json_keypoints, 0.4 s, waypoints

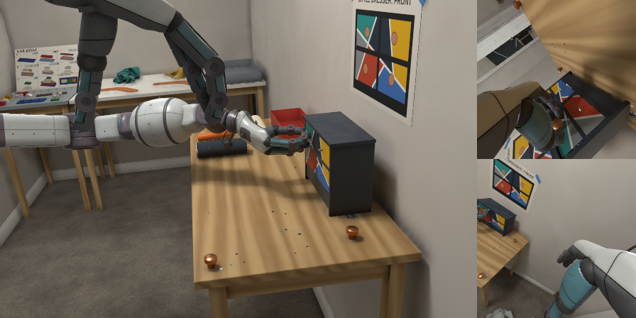R 687 -249 414, 0 0 -100, 100 0 0, 119, tips 21 -14 152, 30 130 154, 6 130 155. L 996 327 156, 100 1 -1, -1 98 19, 28, tips 21 -34 153, 34 -82 154, 9 -83 154. Base. Camera 749 -716 536, 7 92 -38, 99 -10 -7
{"right": {"points": [686.7, -249.4, 534.4, 617.2, -249.2, 414.4, 756.2, -249.3, 414.4], "thumb": [21.3, -13.6, 151.9], "index": [29.9, 129.6, 153.6], "middle": [5.8, 130.2, 154.5]}, "left": {"points": [876.4, 325.7, 157.5, 996.2, 350.7, 160.4, 996.6, 303.2, 151.3], "thumb": [21.4, -33.8, 152.9], "index": [33.9, -82.1, 154.2], "middle": [9.2, -83.0, 154.1]}, "base": [0.0, 0.0, 0.000]}

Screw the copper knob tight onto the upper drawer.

{"right": {"points": [687.3, -249.4, 533.9, 617.7, -249.3, 414.0, 756.7, -249.3, 413.9], "thumb": [21.2, -13.5, 151.9]}, "left": {"points": [876.5, 325.2, 152.4, 996.3, 348.9, 144.3, 996.6, 302.9, 160.2], "thumb": [21.2, -33.6, 152.9], "index": [33.9, -82.2, 154.3], "middle": [9.2, -83.1, 154.1]}, "base": [0.0, 0.1, 0.000]}
